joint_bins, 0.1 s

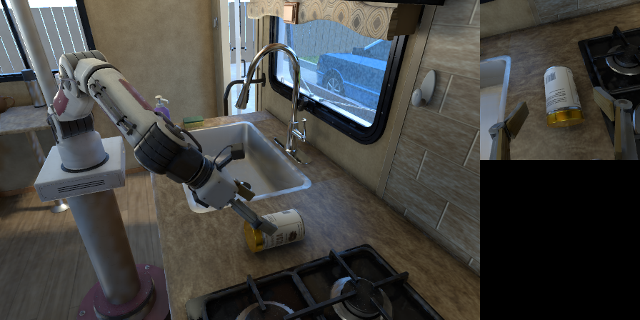R joints 67 53 57 -132 -60 -88, 477 -612 282, 69 0 -72, 0 -100 0, 116. Camera 272 -1088 713, 28 82 -49, 94 -33 -2

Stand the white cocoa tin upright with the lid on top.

127 131 127 129 130 127 201
